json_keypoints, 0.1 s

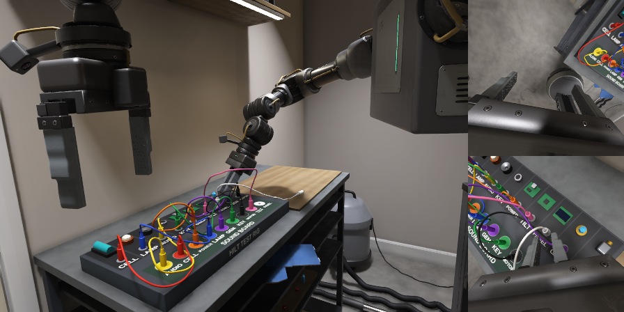R 537 -166 90, 46 34 -82, 59 -81 -1, 22. L 490 401 285, 0 0 -100, 0 -100 0, 110. Base. Camera 276 676 364, 26 -95 -19, -97 -25 -5
{"right": {"points": [481.5, -207.1, 188.1, 524.6, -149.1, 90.0, 549.4, -183.3, 89.8]}, "left": {"points": [490.1, 400.8, 404.5, 490.1, 335.7, 284.6, 490.1, 465.7, 284.5]}, "base": [0.0, 0.0, 0.000]}

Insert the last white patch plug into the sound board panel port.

{"right": {"points": [457.5, -227.3, 214.1, 500.3, -169.3, 115.9, 525.1, -203.5, 115.6]}, "left": {"points": [490.0, 400.6, 404.5, 490.0, 335.5, 284.6, 490.0, 465.5, 284.5]}}
